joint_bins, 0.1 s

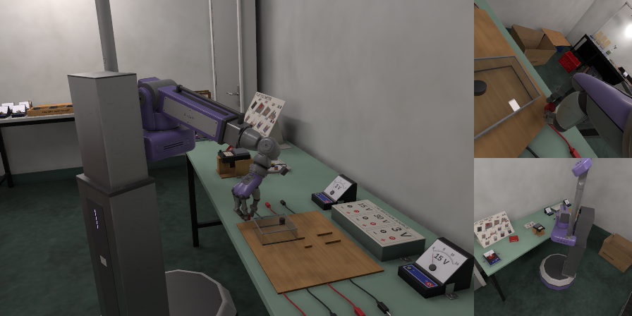R joints 79 73 39 -35 -87 115, 30 -489 44, 0 0 -100, -99 13 0, 14, tips 15 32 121, 23 61 123, 7 62 122, -8 28 66, -17 30 58. Torso joints 696. Base. Camera -777 -1274 606, 67 68 -31, 71 -71 -4

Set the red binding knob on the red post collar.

128 128 128 128 128 128 0 128 128 128 128 128 128 128 128 128 128 128 127 128 128 128 128 128 128 128
